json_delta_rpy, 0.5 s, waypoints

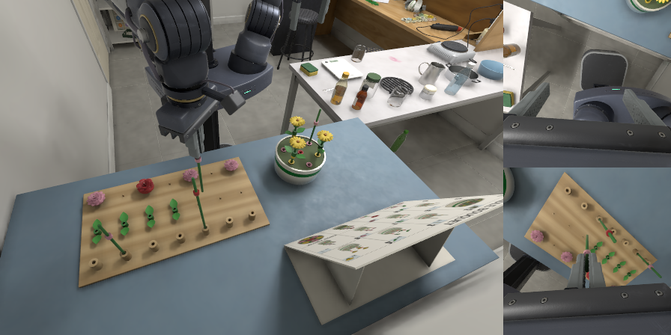R 536 -329 278, 0 0 -100, 50 -86 0, 5. L 296 192 351, 0 0 -100, 0 -100 0, 110. Camera 863 -456 632, -49 41 -76, 59 81 6

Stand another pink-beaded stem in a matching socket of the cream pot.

{"right": {"position": {"x": 34.9, "y": 190.2, "z": 49.0}, "rotation": {"roll": 0.2, "pitch": 0.1, "yaw": 0.0}, "grip": 0.00}, "left": {"position": {"x": 0.2, "y": 0.4, "z": -0.1}, "rotation": {"roll": 0.0, "pitch": -0.1, "yaw": 0.0}}}
